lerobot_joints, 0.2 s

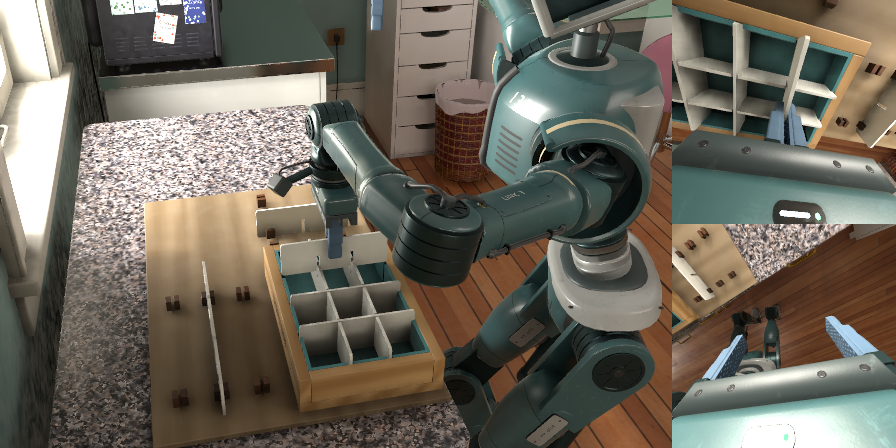R joints 144 55 -106 101 -54 113 -135, 360 -280 325, 0 0 -100, 6 -100 0, 110. L joints 105 52 -96 118 -78 91 -96, 391 196 108, -1 0 -100, 32 -95 0, 3. Torso joints 390. Base. Camera 286 1167 773, 9 -84 -54, -99 -11 0
{"right_j1.pos": 143.8, "right_j2.pos": 55.4, "right_j3.pos": -105.7, "right_j4.pos": 100.9, "right_j5.pos": -54.3, "right_j6.pos": 112.5, "right_j7.pos": -134.8, "right_grip.pos": 100, "left_j1.pos": 105.4, "left_j2.pos": 52.0, "left_j3.pos": -96.4, "left_j4.pos": 117.8, "left_j5.pos": -78.5, "left_j6.pos": 90.8, "left_j7.pos": -96.1, "left_grip.pos": 3, "t1.pos": 390.0, "forward.pos": 0.0, "left.pos": 0.0, "turn_left.pos": 0.0}

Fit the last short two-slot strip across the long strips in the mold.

{"right_j1.pos": 143.8, "right_j2.pos": 55.4, "right_j3.pos": -105.7, "right_j4.pos": 100.9, "right_j5.pos": -54.3, "right_j6.pos": 112.5, "right_j7.pos": -134.8, "right_grip.pos": 100, "left_j1.pos": 104.9, "left_j2.pos": 52.1, "left_j3.pos": -96.6, "left_j4.pos": 118.0, "left_j5.pos": -79.2, "left_j6.pos": 90.3, "left_j7.pos": -96.1, "left_grip.pos": 0, "t1.pos": 390.0, "forward.pos": 0.0, "left.pos": 0.1, "turn_left.pos": 0.0}
